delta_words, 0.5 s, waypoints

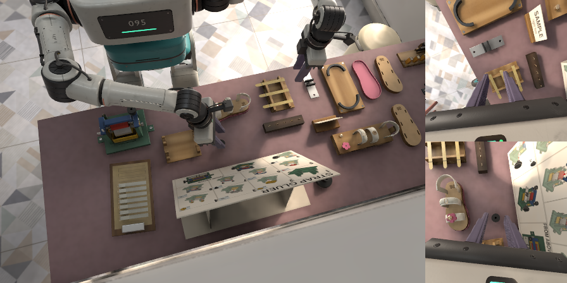R 62 918 338, 37 93 0, -1 0 -100, 42. L 327 886 568, -1 100 0, 2 0 -100, 38. Base. Camera 999, 4 94 33, 100 -4 0

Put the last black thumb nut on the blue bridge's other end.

R right 2 down 12 tipaway 0 L right 78 down 44 away 22 ccw 13 B500500500
